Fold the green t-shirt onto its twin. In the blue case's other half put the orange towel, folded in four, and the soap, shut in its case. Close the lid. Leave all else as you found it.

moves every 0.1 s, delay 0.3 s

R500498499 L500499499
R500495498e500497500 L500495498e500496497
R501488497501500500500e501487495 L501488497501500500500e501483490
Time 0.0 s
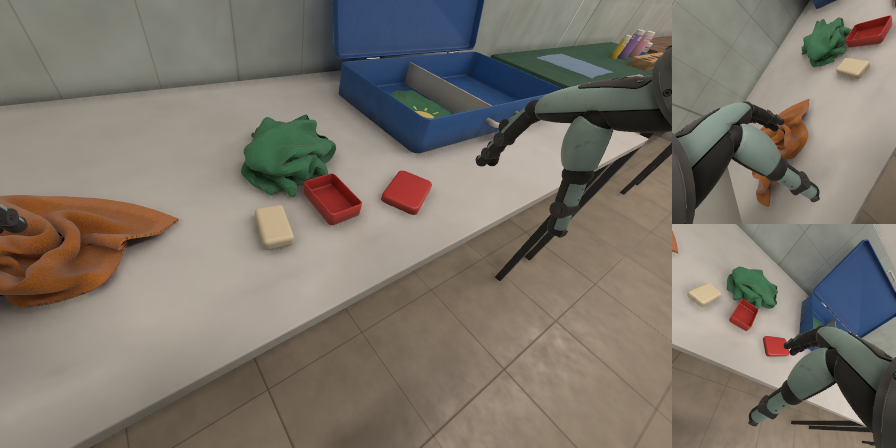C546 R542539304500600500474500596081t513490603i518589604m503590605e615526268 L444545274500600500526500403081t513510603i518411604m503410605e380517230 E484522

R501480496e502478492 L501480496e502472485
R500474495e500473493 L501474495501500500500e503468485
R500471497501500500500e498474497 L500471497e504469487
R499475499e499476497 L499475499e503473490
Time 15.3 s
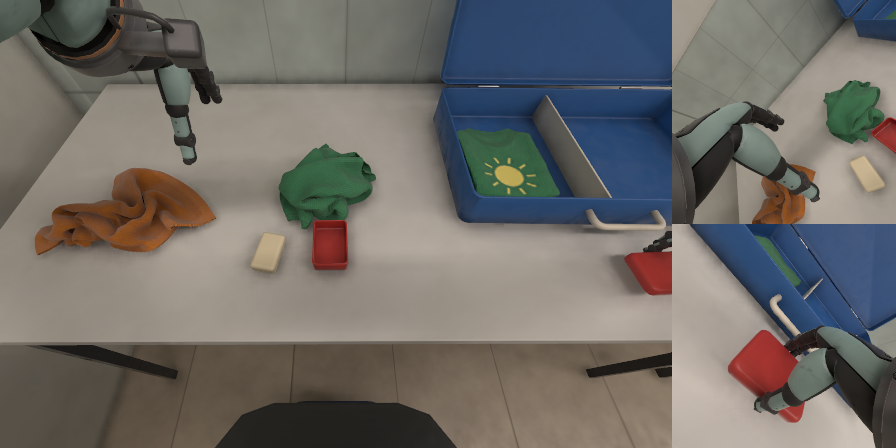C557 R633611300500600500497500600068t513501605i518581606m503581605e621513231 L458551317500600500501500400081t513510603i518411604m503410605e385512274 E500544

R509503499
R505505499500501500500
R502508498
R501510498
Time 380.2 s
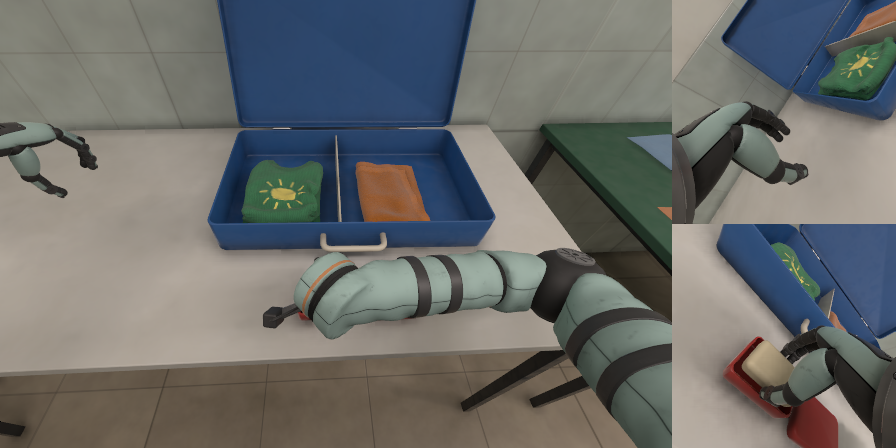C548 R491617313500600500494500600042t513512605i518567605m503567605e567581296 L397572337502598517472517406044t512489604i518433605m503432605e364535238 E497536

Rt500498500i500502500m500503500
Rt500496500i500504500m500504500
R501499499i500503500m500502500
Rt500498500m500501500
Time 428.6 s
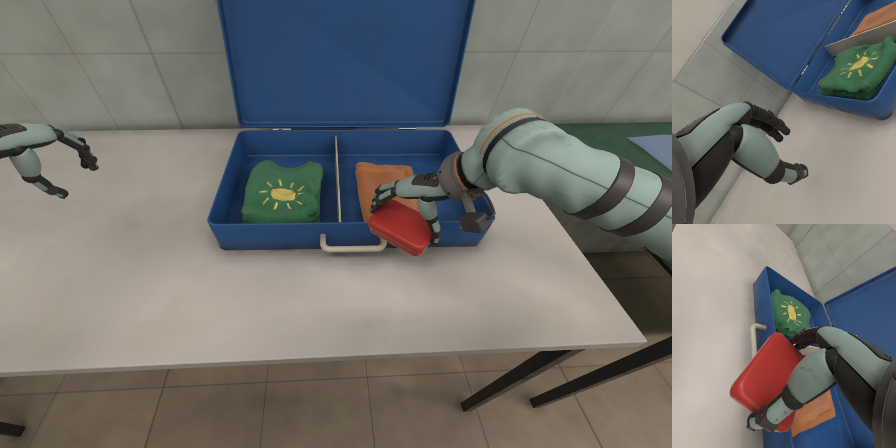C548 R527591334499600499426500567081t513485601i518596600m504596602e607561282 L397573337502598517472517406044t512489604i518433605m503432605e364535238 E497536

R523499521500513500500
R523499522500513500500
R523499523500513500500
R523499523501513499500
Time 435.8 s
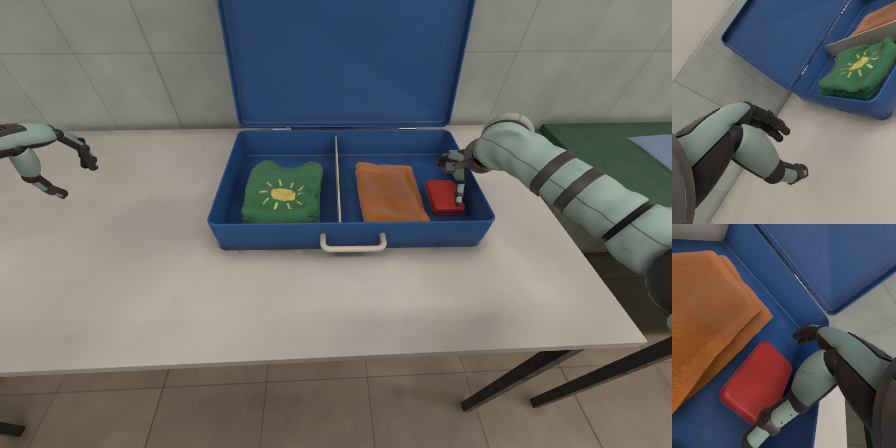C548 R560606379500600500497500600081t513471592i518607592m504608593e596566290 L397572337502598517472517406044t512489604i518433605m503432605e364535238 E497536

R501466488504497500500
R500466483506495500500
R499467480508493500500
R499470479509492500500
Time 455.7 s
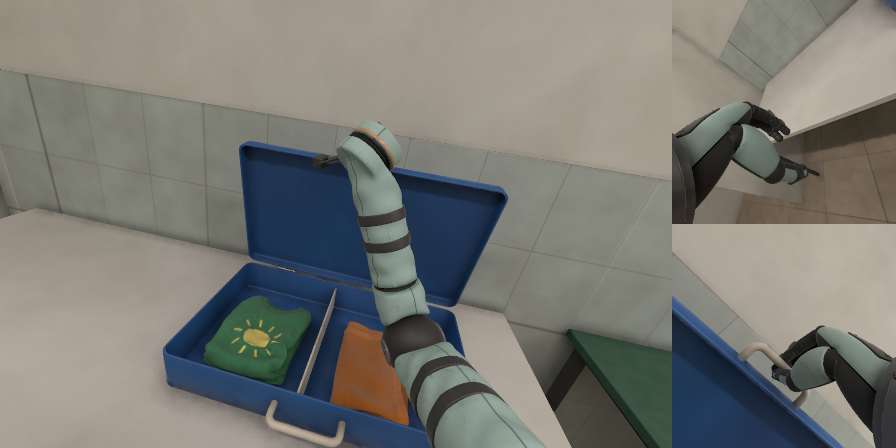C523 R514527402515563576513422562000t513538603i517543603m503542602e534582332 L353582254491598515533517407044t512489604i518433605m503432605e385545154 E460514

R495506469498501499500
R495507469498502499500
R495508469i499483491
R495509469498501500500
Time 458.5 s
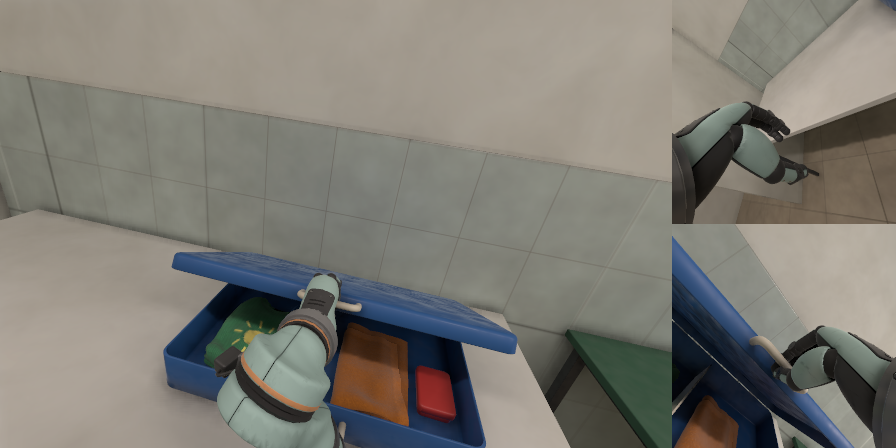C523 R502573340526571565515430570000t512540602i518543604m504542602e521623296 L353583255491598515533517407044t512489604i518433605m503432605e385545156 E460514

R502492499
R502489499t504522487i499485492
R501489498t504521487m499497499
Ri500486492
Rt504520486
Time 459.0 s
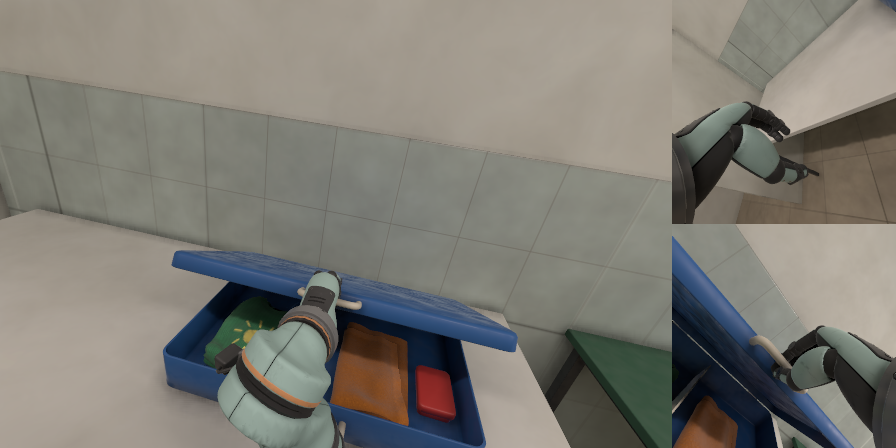C523 R502572340526572565515431570000t512540602i518543604m504542602e519622297 L352583254491598515533517407044t512489604i518433605m503432605e385545155 E460514

Ri502486492m500497498
Rt505519487i504486493
hold
hold
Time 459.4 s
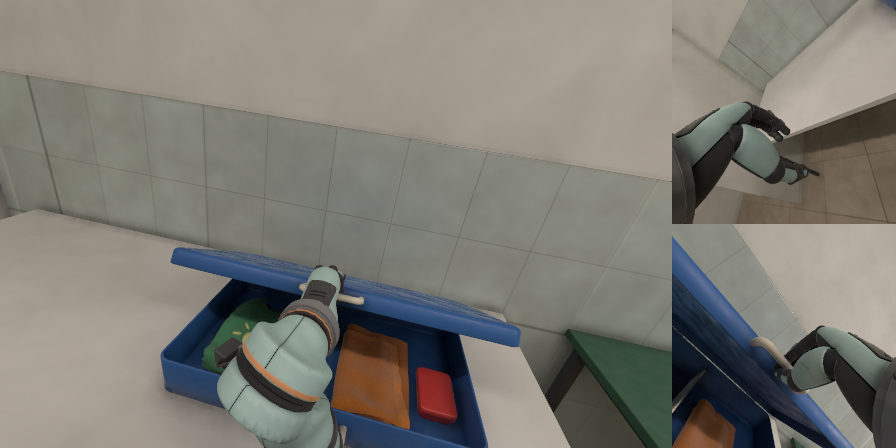C523 R502570340526571565515431570000t510540601i514544603m502542602e518621297 L352583254491598515533517407044t512489604i518433605m503432605e385545155 E460514

Rt506520489i503485493
hold
R501498499
Rt506521489 L502495499
R501498499i502484492m502496499e507497496 L502491499e499500502
Re513494492 L502487499e499497502
R501499499t506521489i501483492m502496498e517492490 L502485498e499495502
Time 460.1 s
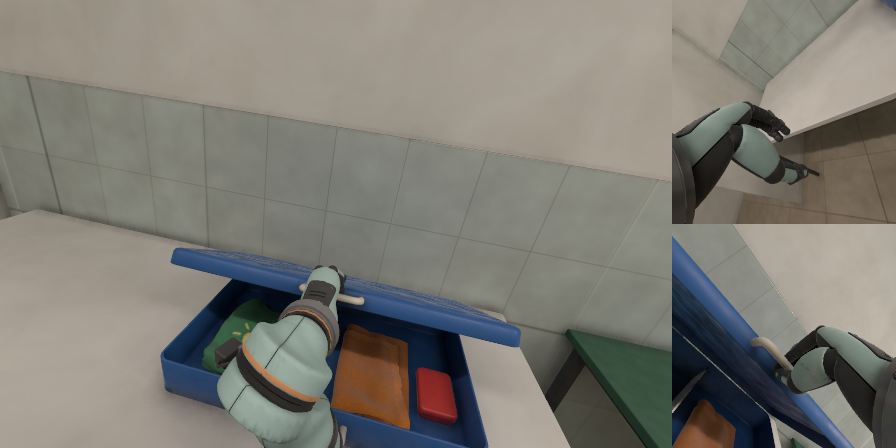C523 R502570340526571565515430570000t510540601i515544604m502542602e518621297 L352582254491598515533517407044t512489604i518433605m503432605e385545155 E460514

Ri500483491m501495497e518491489 L501484499e499494502
Rt505521488e519489488 L500482499e499491503
Re520487487 L501481499e500490502
Re520486487 L501480500e500489502
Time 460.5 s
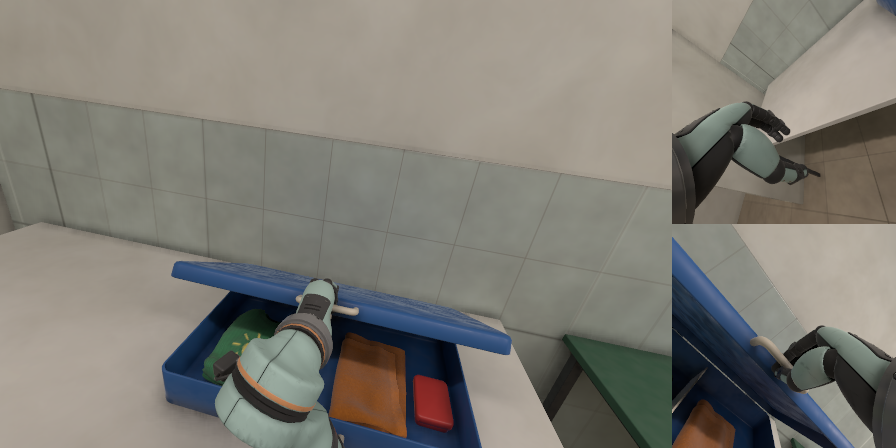C522 R499577343525571565515430570000t512541601i518543604m504542603e521625297 L350583257491598515534517407044t512489604i518433605m503432605e382549158 E460514

Re519485488 L501480500e500488503
R500499499e518484489 L501480500e500488503
Re516484489 L500481500e501488503
Re514485490 L500483500e501489503
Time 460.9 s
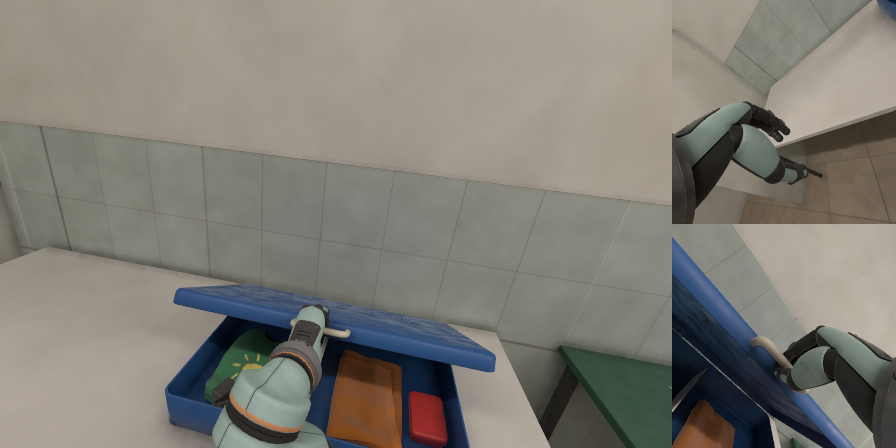C520 R494589348525571566515430570000t512541601i517543604m504542603e526631296 L345585262491598515534517408044t512489604i518433605m503432605e378555163 E460514

R500498499e511486492 L501486499e501492502
Re508489495 L500488499e501493502
Re505491496 L500490500e500495503
R500497499 L501493500
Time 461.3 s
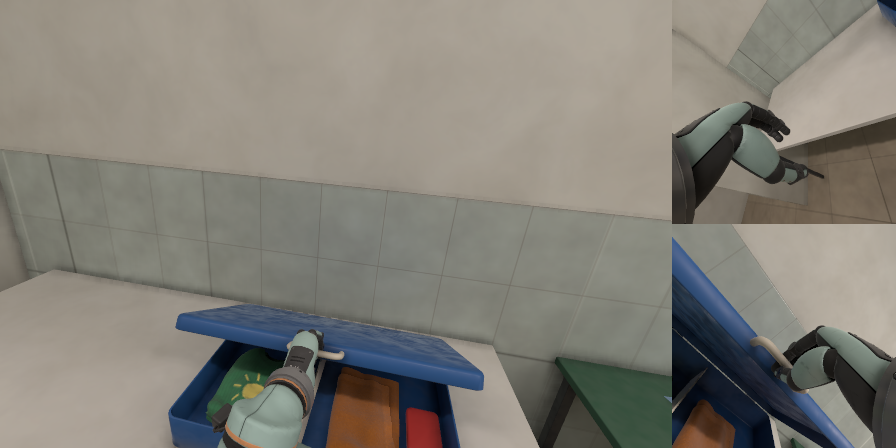C519 R491597352525571566515430570000t512541601i517543604m504542603e530632295 L343587265491598515534517408044t512489604i518433605m503432605e376558167 E460514

R500497499 L501497500
hold
hold
L501497499
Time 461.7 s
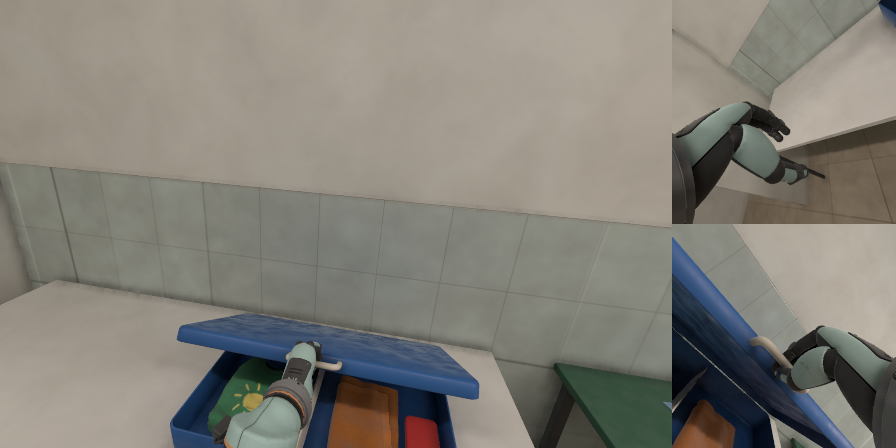C518 R490600353525571565515430570000t512541601i517543604m504542603e531633295 L342587266491598515534517408044t512489604i518433605m503432605e375559169 E460514

hold
hold
R500500497
R500504495
R499508493
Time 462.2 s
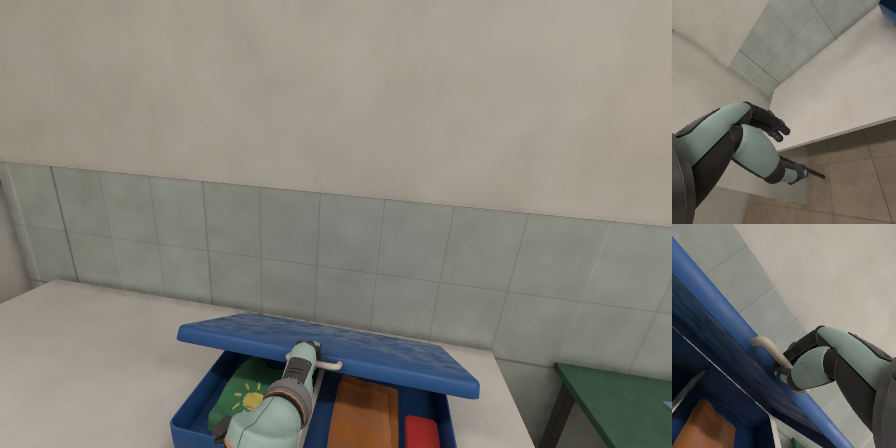C518 R490600353525571565514430570000t511541601i517543604m504542603e531633295 L342587266491598515534517408044t512489604i518433605m503432605e375559169 E460514

R499511491
R499514490
R499516490e509502490
R498517490
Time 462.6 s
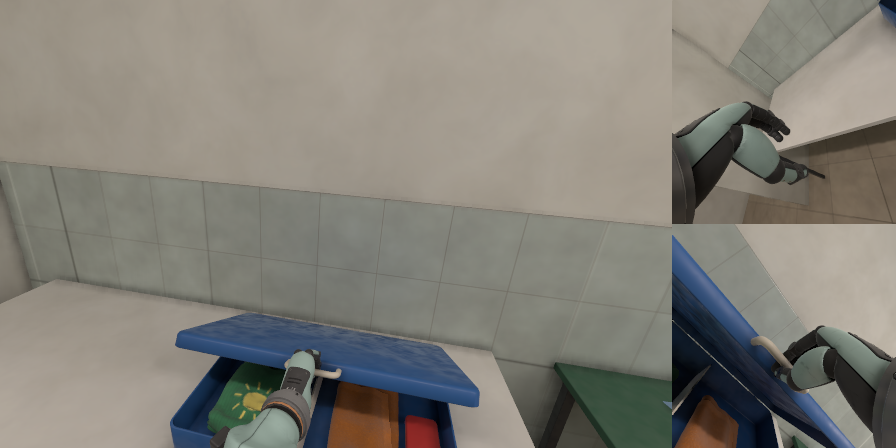C518 R490605350525571566514430570000t512541601i517543604m504542603e533635292 L342587266491598515534517408044t512489604i518433605m503432605e375559169 E460514

R499517490
R499518491
R499517492
R499518492t505521488
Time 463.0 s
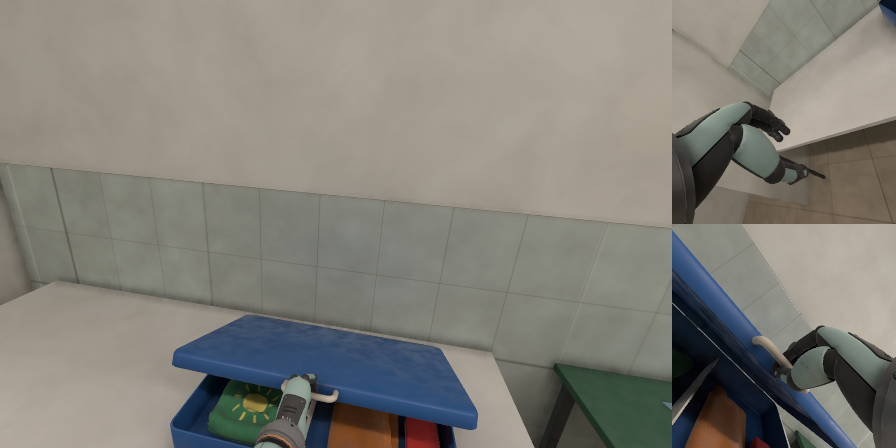C518 R489613346525571566514430570000t512541601i517543604m504542603e537637287 L341588266491598515534517408044t512489604i518433605m503432605e375559169 E460514

R499518492
R499518493e506502494
R499517494e506501496
R500516495
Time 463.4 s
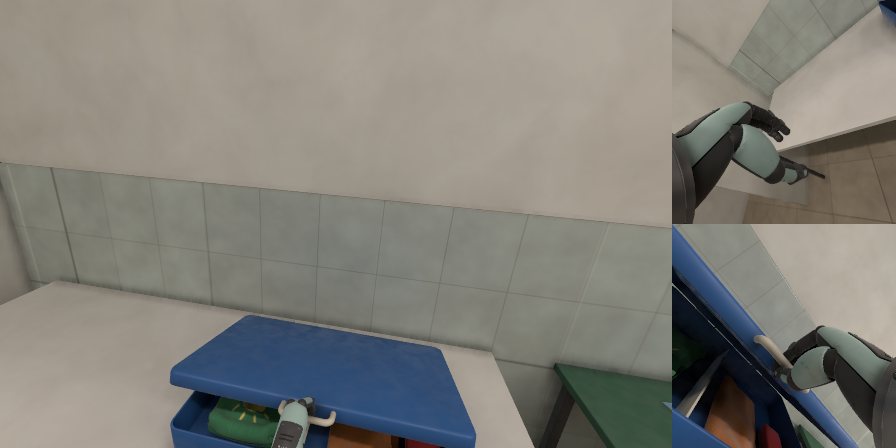C518 R488623343525571566515430570000t511541601i517543604m504542603e541638282 L341588266491598515534517408044t512489604i518433605m503432605e375559169 E460514

R500515495
R500514496
R500512497
R500510497
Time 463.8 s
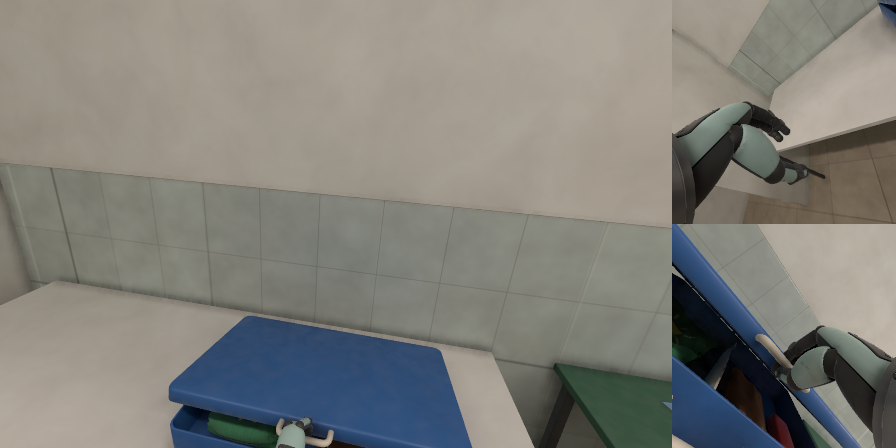C518 R488632341525571566514430570000t511541601i517543604m504542603e543639280 L341588266491598515534517408044t512489604i518433605m503432605e375559169 E460514

R500509497
R500508497
R500506498
R501503498
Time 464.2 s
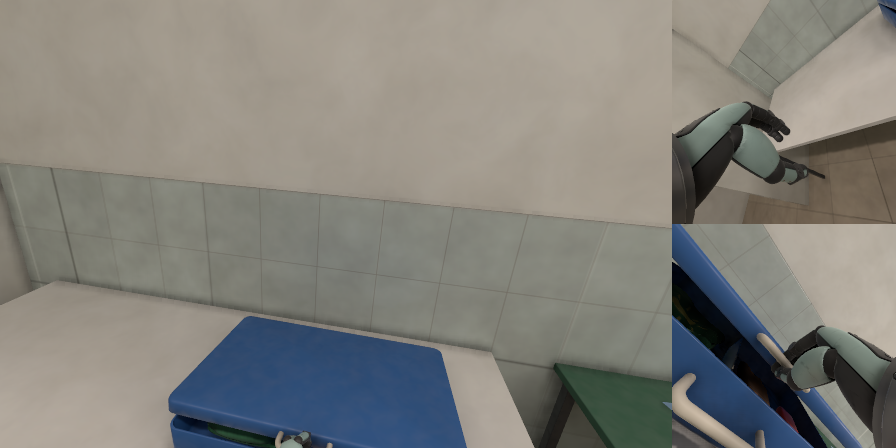C518 R488637340525571566514430570000t511541601i517543604m504542603e544639277 L341588266491598515534517408044t512489604i518433605m503432605e375559169 E460514

hold
hold
R500497499
hold
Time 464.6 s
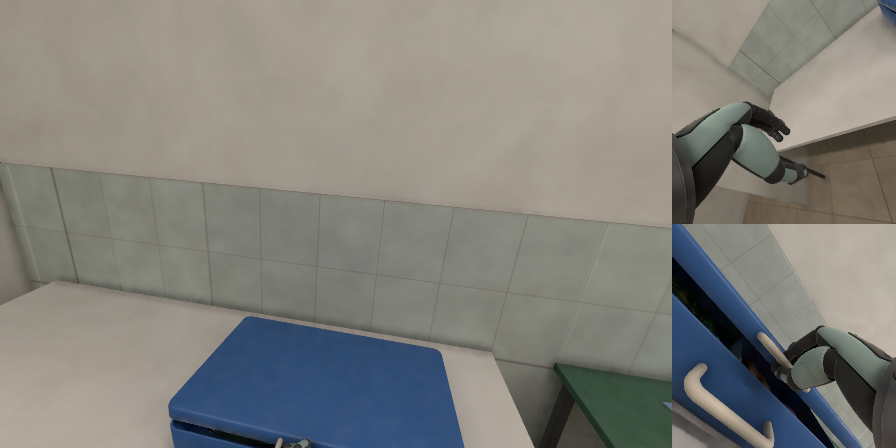C518 R488639340525571565514430570000t511541601i517543604m504542603e545639276 L341588266491598515534517408044t512489604i518433605m503432605e375559169 E460514

R501499499
R500502499
R500504498
R501504498
R501504499e501500503
R500504499
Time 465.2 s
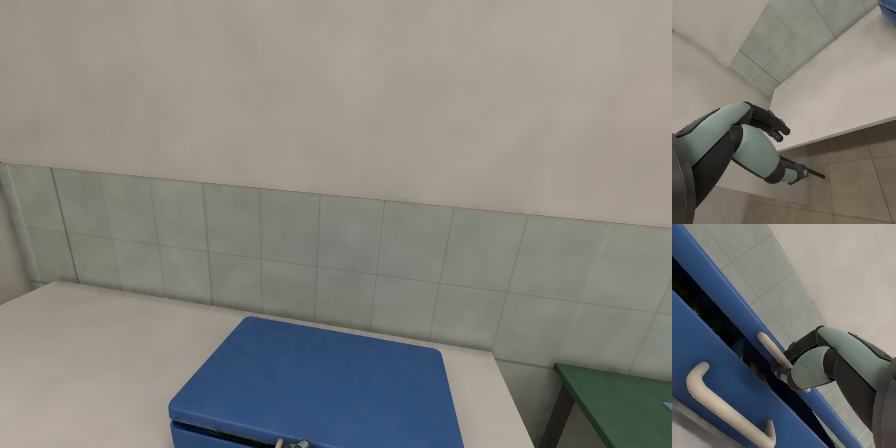C518 R487640340525571566515430570000t511542601i518543604m504543603e545639276 L341588266491598515534517408044t512489604i518433605m503432605e375559169 E460514

R500504498
R501504498
R501505499
R501505499
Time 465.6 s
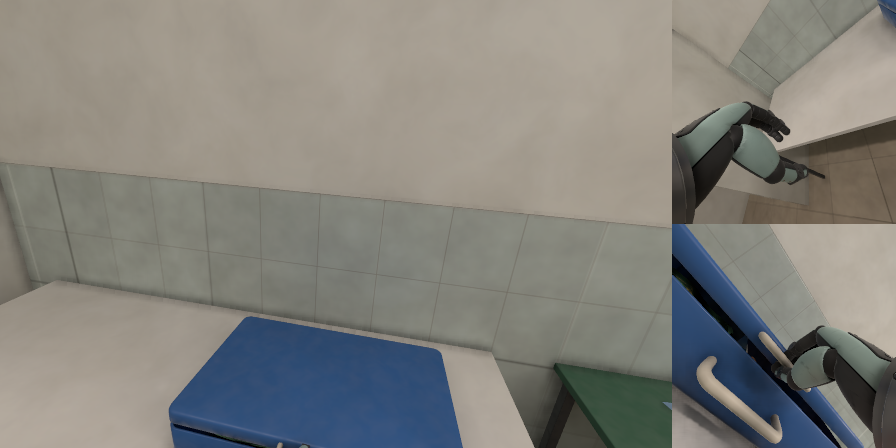C518 R487643339525571566515430570000t512542601i518543604m504543603e546639277 L341587266491598515534517408044t512489604i518433605m503432605e375559169 E460514

R501503499
R501502499
R501502499
R501502499
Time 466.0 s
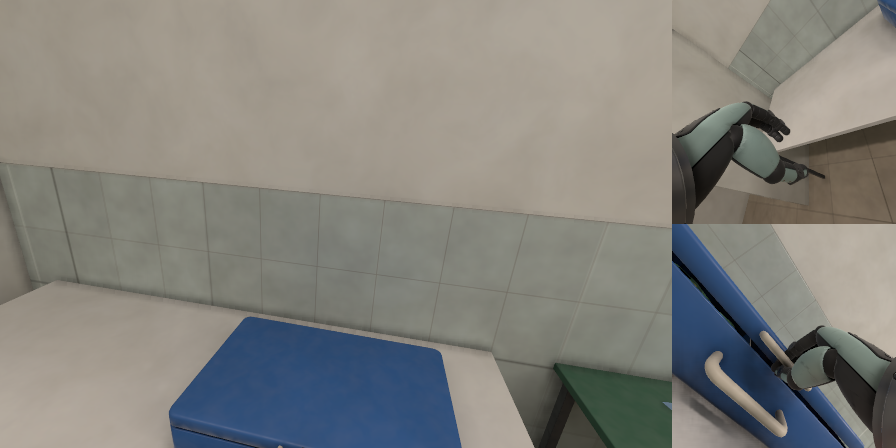C518 R487645339525571565515430570000t512542601i518544604m504543603e546639276 L341588266491598515534517408044t512489604i518433605m503432605e375559169 E460514

hold
hold
hold
Rt503511494i499490495m500497498
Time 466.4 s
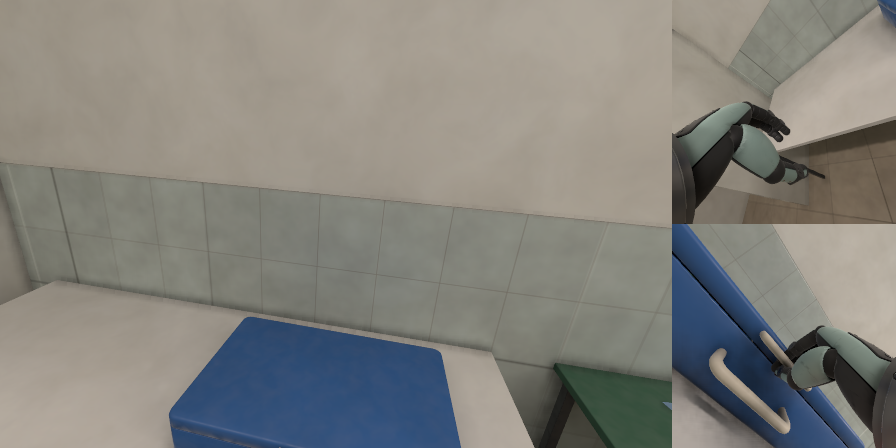C518 R487646339525571565515430570000t512542601i518544604m504543603e546639276 L341588266491598515534517408044t512489604i518433605m503432605e375559169 E460514

R501498499t500501500i500499500m500499500
R501497499t500499500i500501500m500501500
R500496499i500499500
R500496499t500500499i500499499m500501500
R501497499t500499499i500500499m500502500
R501497499t500491501i500507500m500508501
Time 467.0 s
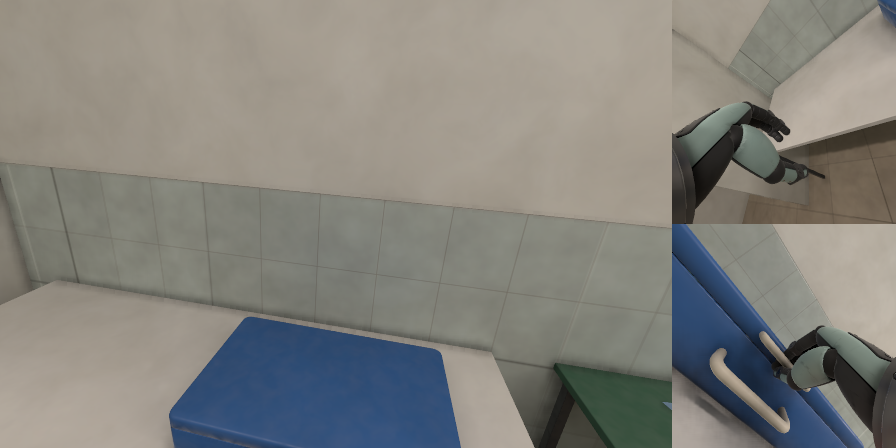C518 R487645339525571565514431570000t512540602i518547605m504544603e546639276 L341588266491598515534517408044t512489604i518433605m503432605e376559169 E460514

R501497498t500485502i500511500m500509501
Rt500485503m500510502
Rt500489502i500506501m499507501
R501498500t501493501
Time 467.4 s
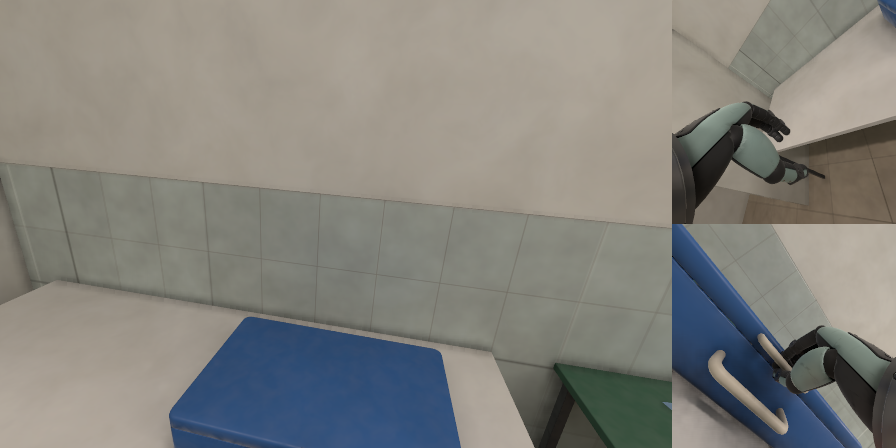C518 R487645339525571565514430570005t512533602i518552605m504550604e545639276 L341587266491598515534517408044t512489604i518433605m503432605e376559169 E460514

hold
Rm500502500
R501498499t500498500i500501500m500503501
R501497498m500504501
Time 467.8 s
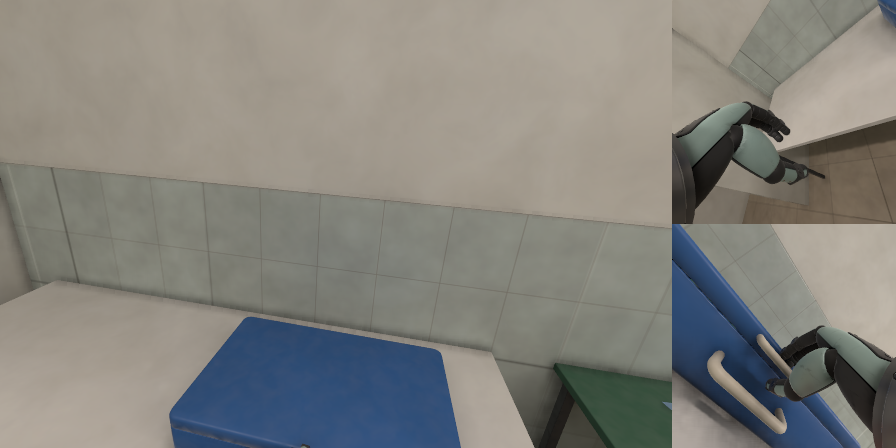C518 R487644338525571565514430570022t513522604i518558606m503556605e545639276 L341588266491598515534517408044t512489604i518433605m503432605e376559169 E460514

R500496496m500502500
R499494494
R498492493m500499500
R498491492
R498490492
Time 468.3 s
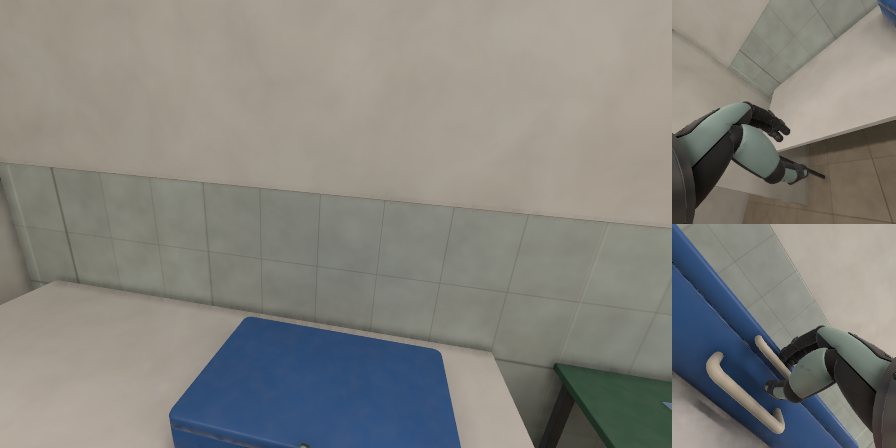C518 R487643337525571565514430570026t513521604i518559606m503559605e545639275 L341587266491598515534517408044t512489604i518433605m503432605e376559169 E460514

R498489492
R499488493t500497500i500502500m500503500
R501486494499499501500t500492500i500508500m500508500
R503483494t500486500i500513500m500513500e500500502
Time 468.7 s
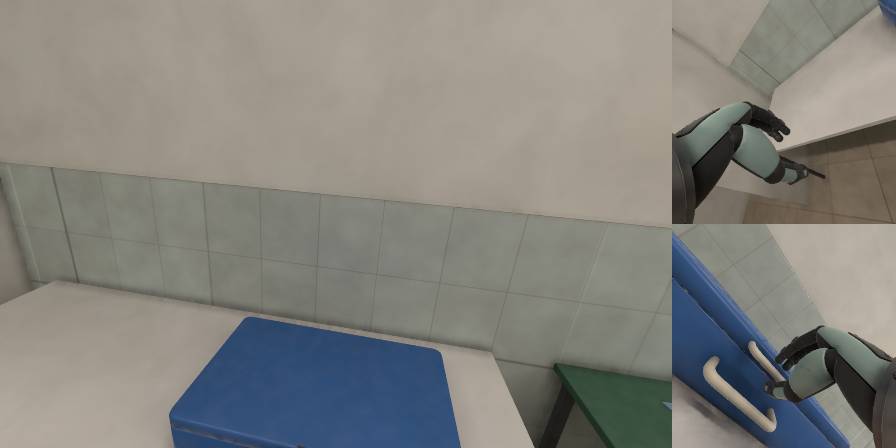C518 R485639334525572565514431570026t513520604i518559606m503559605e543640273 L341588266491598515534517408044t512489604i518433605m503432605e376559169 E460514

R506480493498498501500t500483500i500517500m500517500e503499503
R508477493497496501500t500484500i500515500m500515500e504500502
R510475493496495501500e504500501
R511474493495495502500e502500501
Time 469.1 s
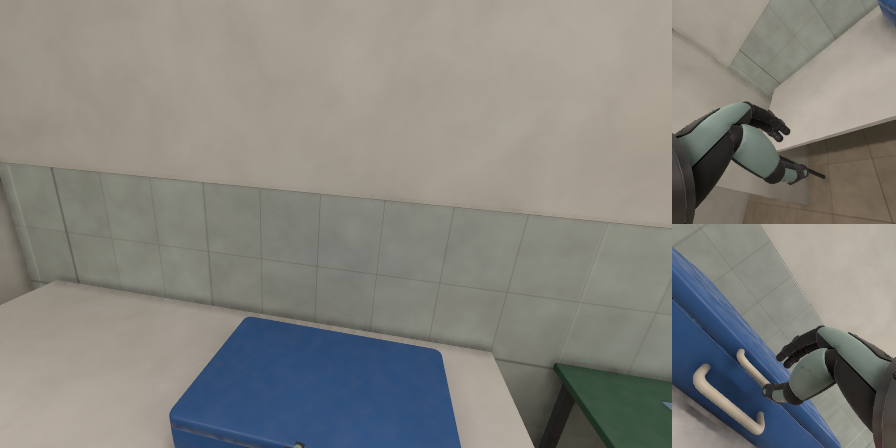C518 R486632330522573564514432572049t513509604i518570606m503570606e543640273 L341588266491598515534517408044t512489604i518433605m503432605e376559169 E460514

R511474494495495502500
R511475495496495502500
R510477495497495501500
R509481496497496501500
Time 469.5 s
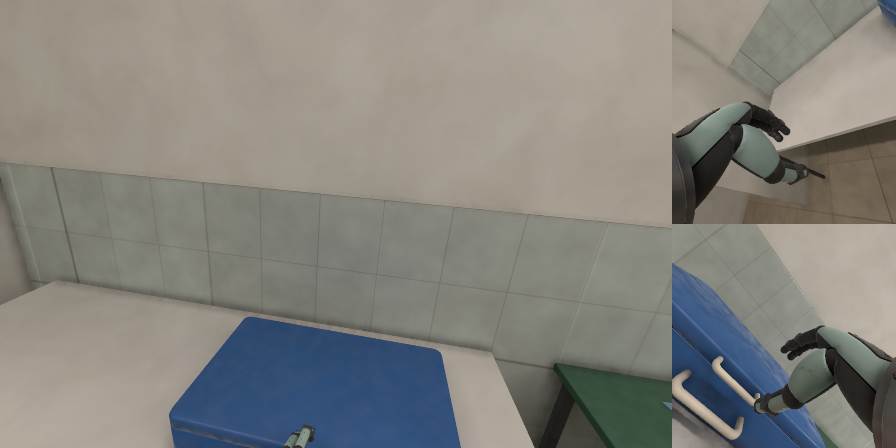C518 R489622327516578561510438577069t513498604i518580606m503580606e544640273 L341587266491598515534517408044t512489604i518433605m503432605e376559169 E460514

R506487497498498501500e492501489
R504493499499499501500e491502479
Re494501484
R502498500
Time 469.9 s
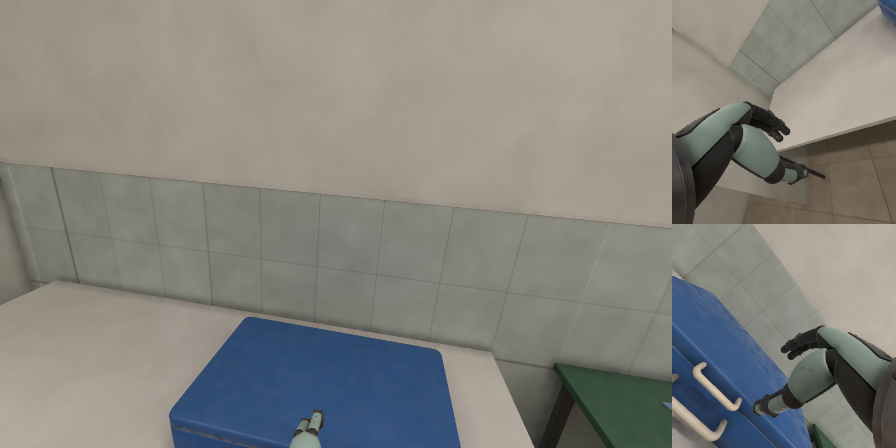C518 R492613325510581557505442581069t513498604i518580606m503580606e542640271 L341588266491598515534517408044t512489604i518433605m503432605e375559169 E460514

hold
R501499500
hold
hold
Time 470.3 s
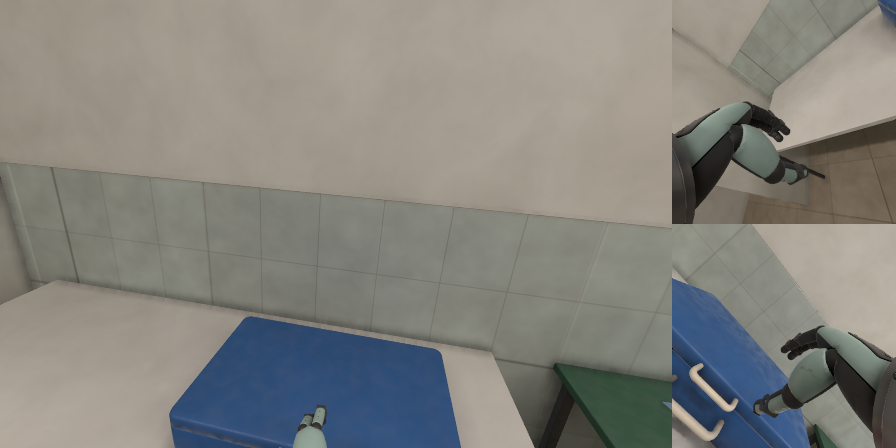C518 R493612325510582557505443582069t513498604i518580606m503580606e541640267 L342587266491598515534517408044t512489604i518433605m503432605e376559169 E460514

R502499500
R503500501
hold
hold
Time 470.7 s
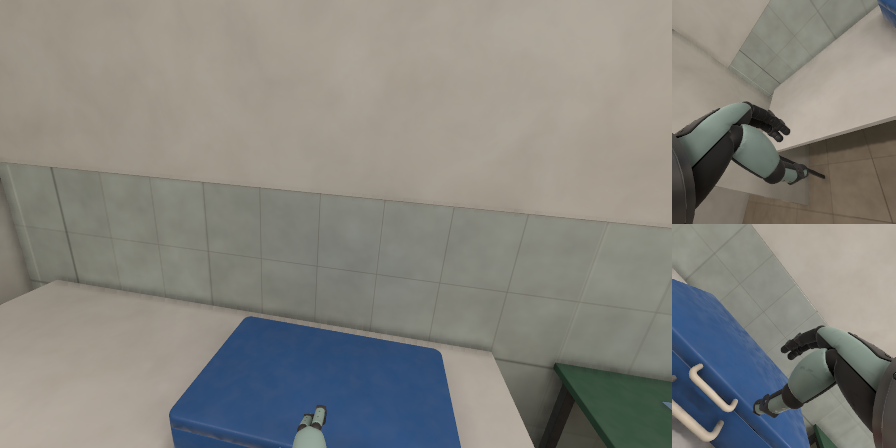C518 R493612325510582557505442582069t513498604i518580606m503580606e541640267 L341587266491598515534517408044t512489604i518433605m503432605e376559169 E460514

hold
E501514
E503542
E505574
E506595
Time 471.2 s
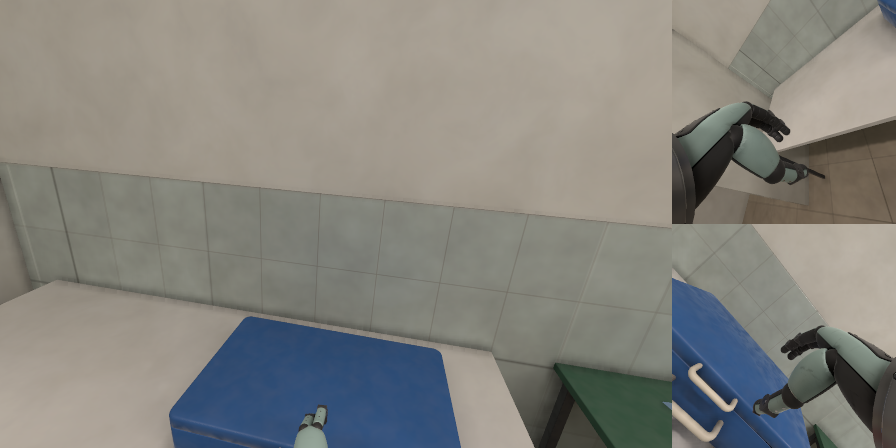C519 R493612326510582557505442582069t513498604i518580606m503580606e541640267 L341587266491598515534517408044t512489604i518433605m503432605e375559169 E460515

E506598
E505580
hold
hold
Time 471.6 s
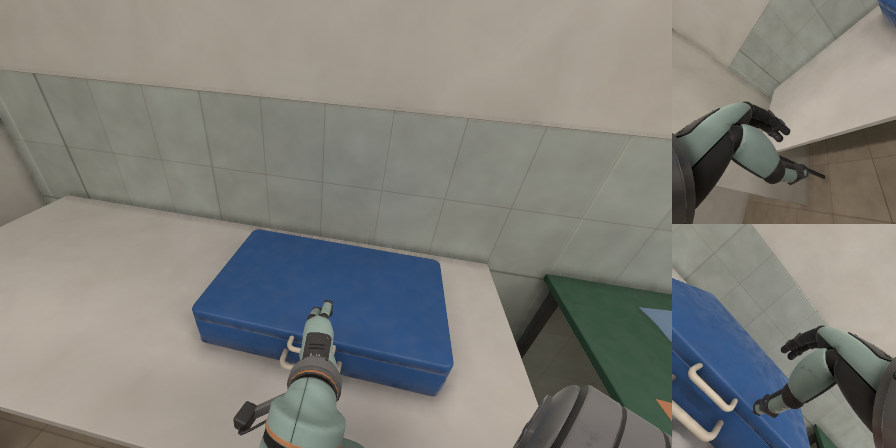C539 R495604327511582557507442581069t513498604i518580606m503580606e542632268 L342579272492598515532517407044t512489604i518433605m503432605e374550174 E461535

hold
hold
hold
hold
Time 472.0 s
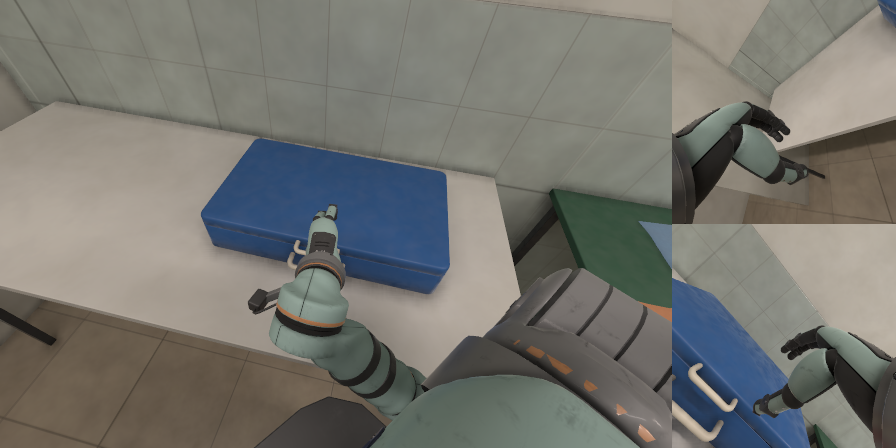C549 R496601329512582557508442581069t513498604i518580606m503580606e542628269 L342576275492598515531517406044t512489604i518433605m503432605e373547177 E462545

hold
hold
hold
hold
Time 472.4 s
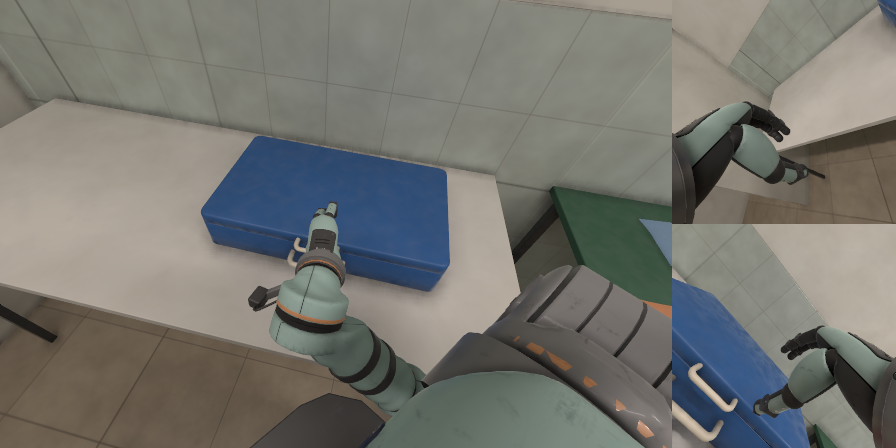C549 R496601329512582557508442581069t513498604i518580606m503580606e542628269 L342576275492598515531517406044t512489604i518433605m503432605e373547177 E462545

hold
hold
hold
hold
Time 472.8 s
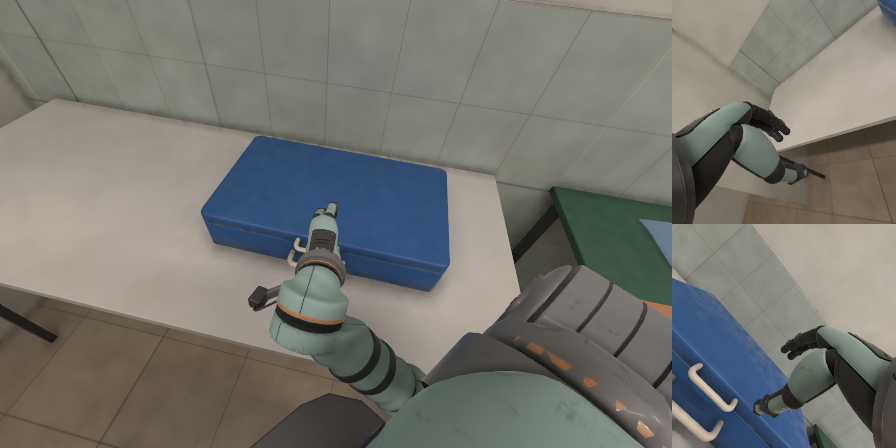C549 R496601329512582557508442581069t513498604i518580606m503580606e542628269 L342576275492598515531517406044t512489604i518433605m503432605e373547177 E462545

done
